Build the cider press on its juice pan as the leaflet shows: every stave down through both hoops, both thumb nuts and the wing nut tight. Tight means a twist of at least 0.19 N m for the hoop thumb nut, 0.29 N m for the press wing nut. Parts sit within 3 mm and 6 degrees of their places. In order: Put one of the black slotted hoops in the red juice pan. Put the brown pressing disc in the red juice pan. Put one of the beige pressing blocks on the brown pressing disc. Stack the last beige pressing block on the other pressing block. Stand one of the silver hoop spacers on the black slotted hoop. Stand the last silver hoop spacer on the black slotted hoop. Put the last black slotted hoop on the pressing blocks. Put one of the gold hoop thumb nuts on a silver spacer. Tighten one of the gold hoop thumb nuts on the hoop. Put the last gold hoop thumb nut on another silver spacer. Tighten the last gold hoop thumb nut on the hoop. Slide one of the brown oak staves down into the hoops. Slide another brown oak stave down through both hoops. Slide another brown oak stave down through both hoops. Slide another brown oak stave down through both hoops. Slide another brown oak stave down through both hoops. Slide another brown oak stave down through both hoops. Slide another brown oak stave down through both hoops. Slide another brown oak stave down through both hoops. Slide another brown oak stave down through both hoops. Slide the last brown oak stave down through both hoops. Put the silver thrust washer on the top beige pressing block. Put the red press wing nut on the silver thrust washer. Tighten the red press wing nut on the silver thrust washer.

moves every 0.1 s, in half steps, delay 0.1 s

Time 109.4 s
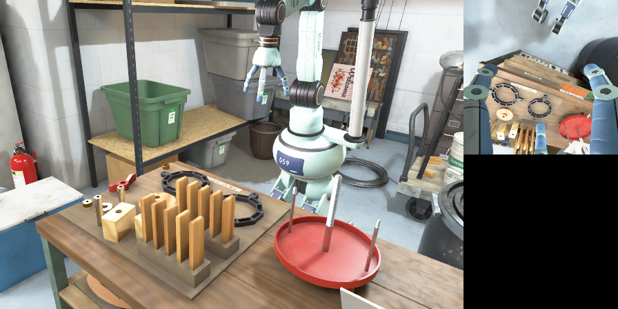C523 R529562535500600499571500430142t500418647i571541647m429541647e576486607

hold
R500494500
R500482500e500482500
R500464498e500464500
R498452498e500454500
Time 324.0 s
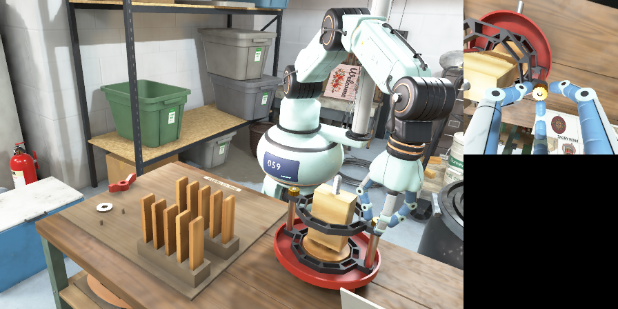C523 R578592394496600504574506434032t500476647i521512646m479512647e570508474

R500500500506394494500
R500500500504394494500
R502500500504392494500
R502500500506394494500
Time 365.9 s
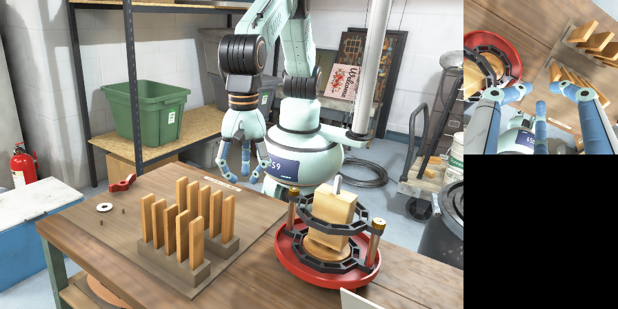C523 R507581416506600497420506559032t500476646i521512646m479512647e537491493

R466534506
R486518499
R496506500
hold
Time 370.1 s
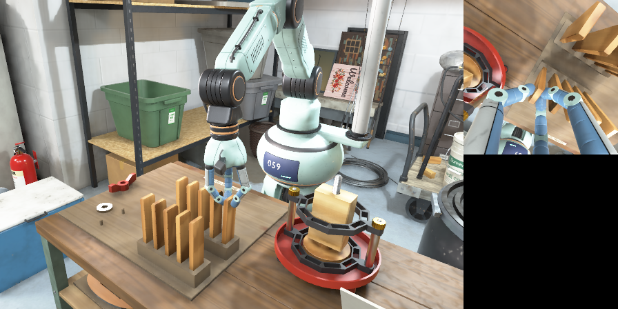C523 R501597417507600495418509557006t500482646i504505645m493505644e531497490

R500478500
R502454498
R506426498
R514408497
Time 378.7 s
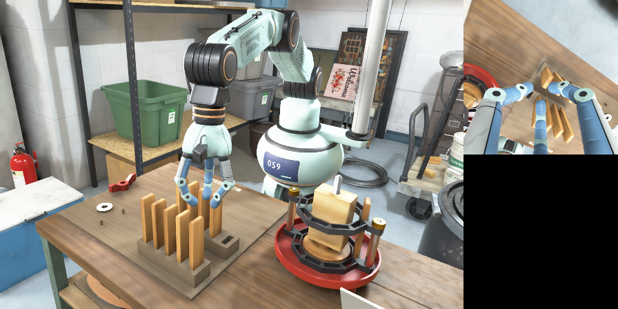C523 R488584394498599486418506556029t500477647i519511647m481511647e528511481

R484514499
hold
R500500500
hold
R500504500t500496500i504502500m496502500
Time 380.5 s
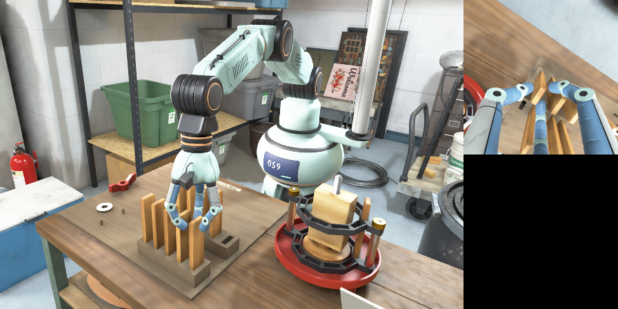C523 R485597394499599484418508557027t500479647i519511647m482511647e524517480

Rt500506500i495498500m505497500
Rt500506500i495497500m505497500
Rt500500499i495497500m501500500
Ri495496499
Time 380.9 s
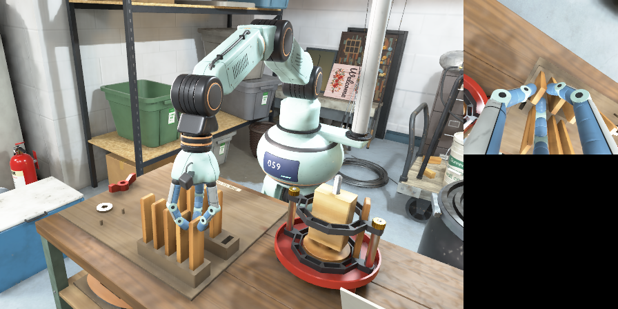C523 R485596394499599484418508557018t500484648i515509647m486509647e524517480

Ri494495499
Rt500504499i497497498m504496498
Rt500511496i491494494m512492494
Rt500517493i485490490m518489490
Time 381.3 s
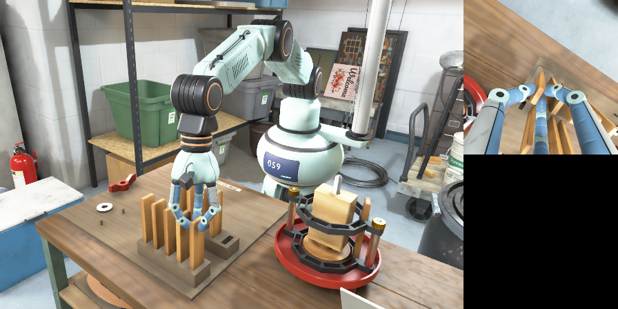C523 R485597394499599484418508557014t500482647i510507647m488508647e524517480

Rt500517491i483488488m517489488
Rt500517491i487488490m512489491
hold
Rt500516492i488488491
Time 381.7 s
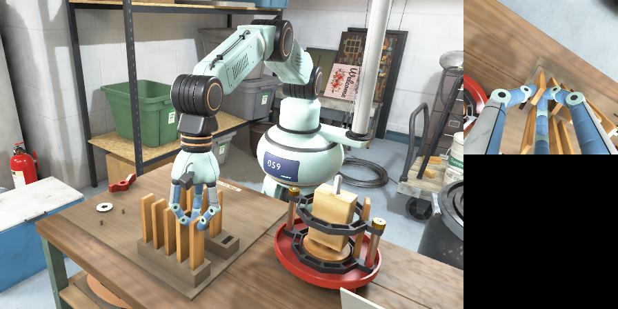C523 R485597394499599484418508557007t500484647i506507645m494507644e524517480

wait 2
R500478500i489487491m510488492
R502452500
R506426500500496500500
R514410499502488500500
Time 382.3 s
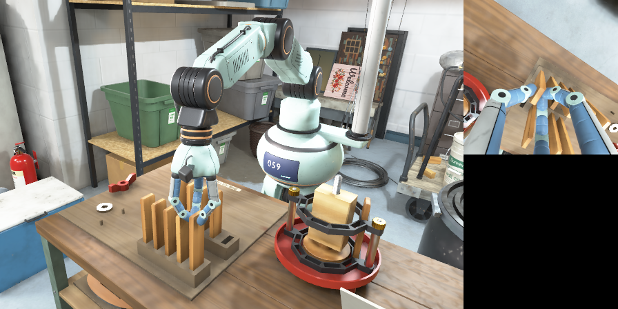C523 R485590394499599484418508557007t500484647i506507645m494507644e525514481

R540410498504462502500
R566422499508438504500
R584428498508422504500t500517491i490486491m509487492
R592434498508414502500
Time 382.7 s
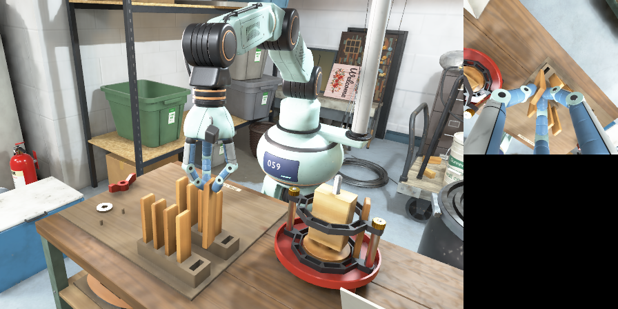C523 R494573394501599487406505533007t500484647i506507645m494506644e529509482

R596440499508412500500
R594448497508412498500
R594454497506410496500
R594464497504412494500
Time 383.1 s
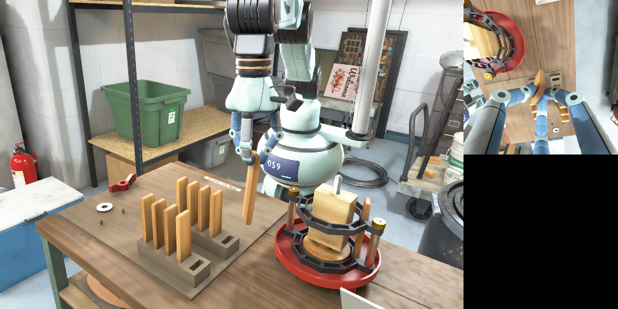C523 R514559394505600494405503468006t500484647i506506644m493506644e538506480

R594470497502412492500i491486492m508487493
R596478495502410492500
R594486495500414490500
R594496495500420490500
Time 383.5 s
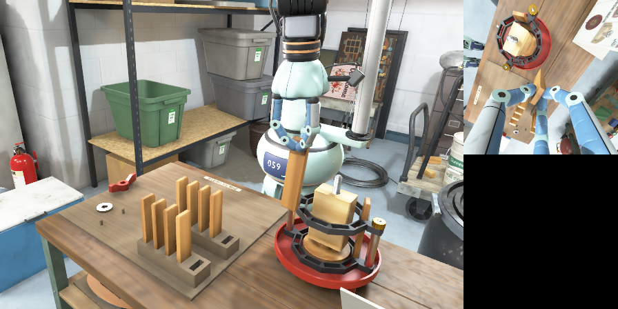C523 R538552394511599503454507412006t500484647i506506645m493506645e548510475

R582510494500440492500
R570526493500460494500
R550530494500480496500t500518491i492486492m507487493
R532526498500492498500
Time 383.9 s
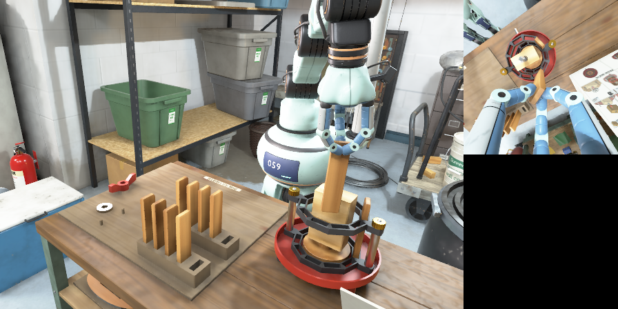C523 R554554393513599507491509401006t500484647i506506645m493506645e554512473

R516514499
hold
R500500500
Rt500519490i493486492m506487493
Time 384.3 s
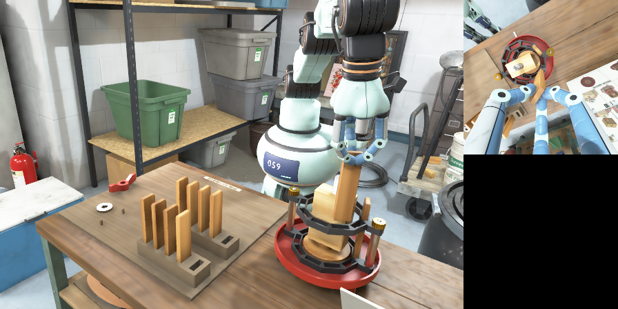C523 R558558393514599508495509401006t500483647i506506645m493506645e556511473

hold
hold
R500514496498496500500
R500528494496492502500
R500536496496494502500i494486493m505487494
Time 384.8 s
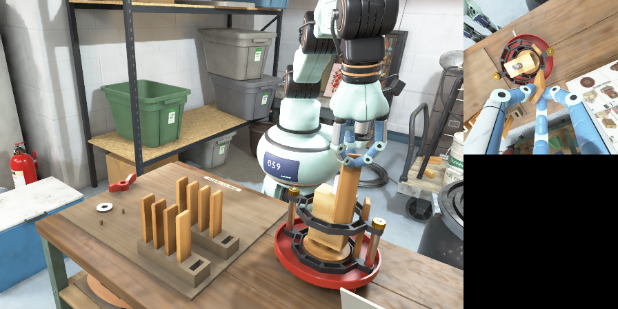C523 R558561392513599507497507400006t500483647i506506645m493506645e556510474

R500540500
R498566500
R498580498
R498588498i495486494m503487495
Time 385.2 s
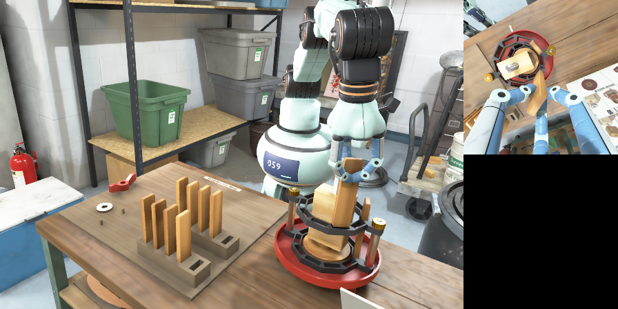C523 R558570392513599506498506400006t500483647i506506644m494505644e556508475

R500586500
R500574500
R500558500
R500548500
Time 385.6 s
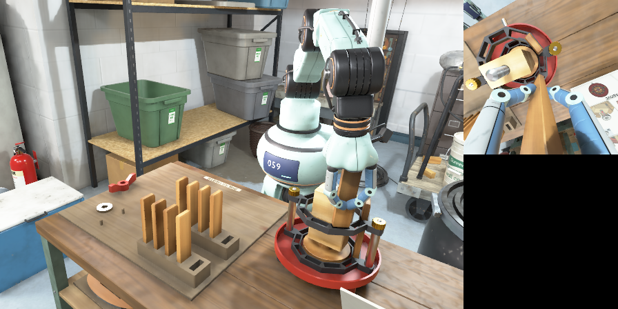C523 R558582392513599506498506400006t500483647i506505644m493505644e556509474

R500554500t500517492i487491491m513491491
hold
R500554498
hold
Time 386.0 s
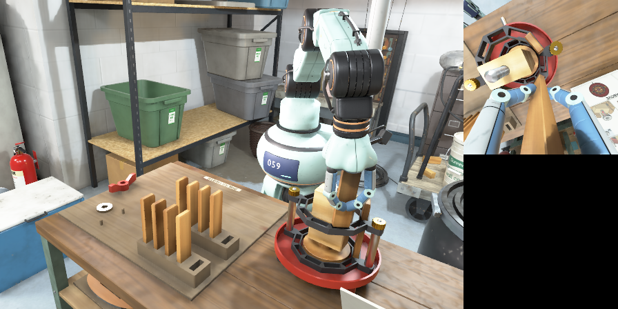C523 R558582392513599505498505400006t500484647i505506644m494506644e556509474

hold
R500538498
R500522498
R500508498
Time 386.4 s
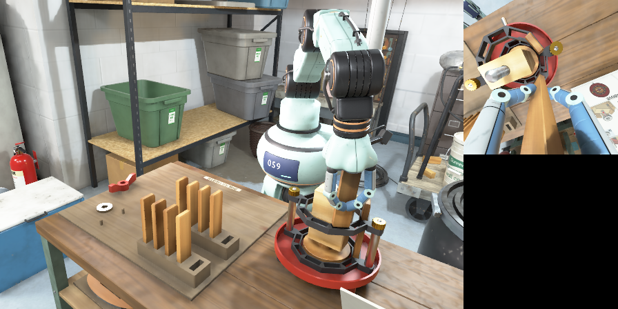C523 R558582392513599506498506400006t500484647i505506644m494506644e556510474

R500498498
R500494498
R500492498
Ri487489490
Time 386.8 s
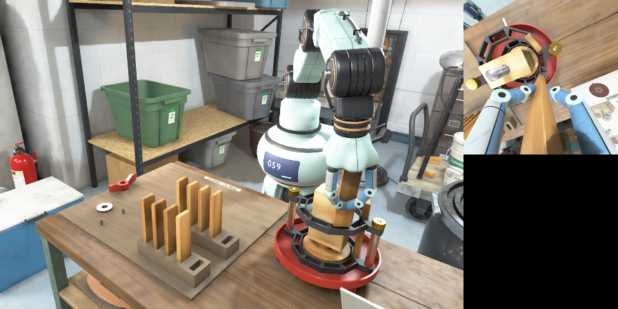C523 R558581392513599506498507400006t500484647i505506644m494506644e556509474

hold
hold
R500502508496500500500
R499502516494500502500
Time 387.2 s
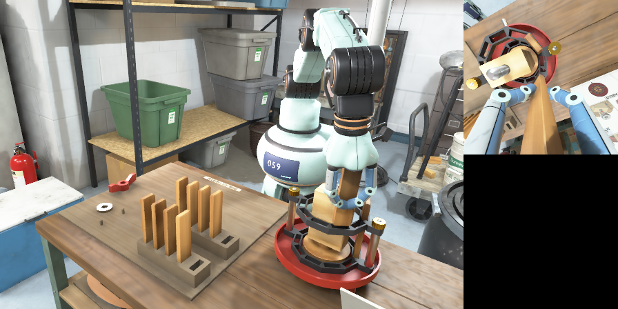C523 R558581392513599505498505400006t500484647i505506644m494506644e556507475

R499504512496502502500
R502508504
hold
hold
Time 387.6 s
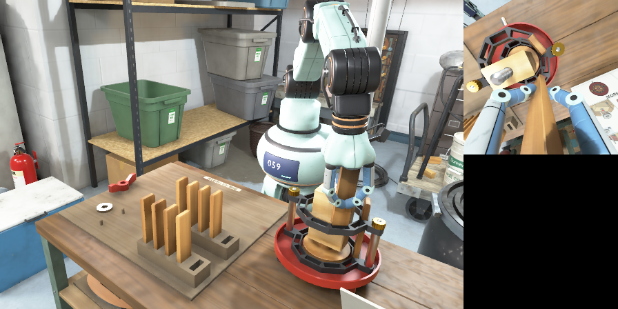C523 R558581394512599503497503400006t500484647i505506644m494506644e556504477

hold
Rt500509496i493494496m507495496
Rt500499500i499500500m501500500
Rt500498500i502501500m498501500
Rt500496500i504502500m496502500
R500504500t500495499i507503500m494502500
Rt500497499i509503501m492502501
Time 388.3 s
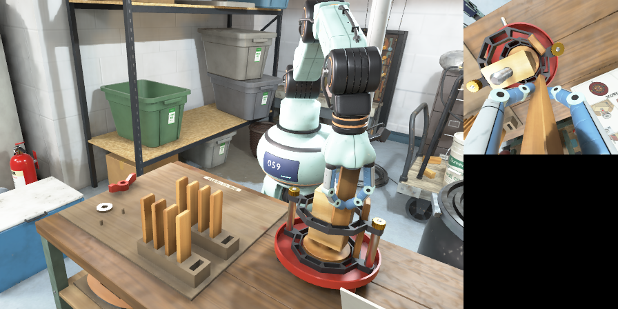C523 R558581394512599503497503400013t500480647i508508645m491508645e556504477

Rt500500499m493502502
Rt500502500i505501501
Ri503500501m497501501
hold
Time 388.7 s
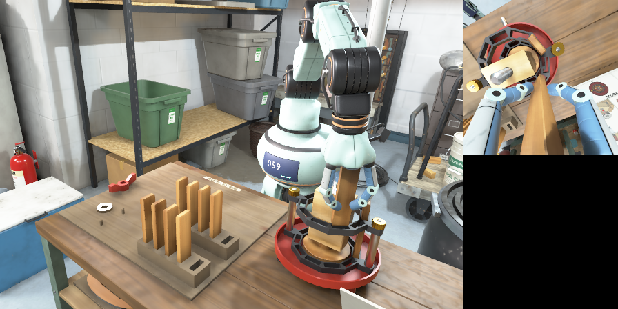C523 R558581394512599503497503400024t500479647i517511646m484510646e556504477

R500496500
R500482500
R500468500
R500460500
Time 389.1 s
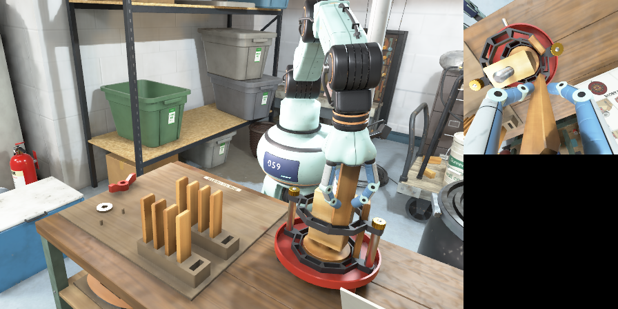C523 R558578394512599503497503400025t500480647i517510647m483511647e556503478

R500458500
R500458500
R500458500
R500460500
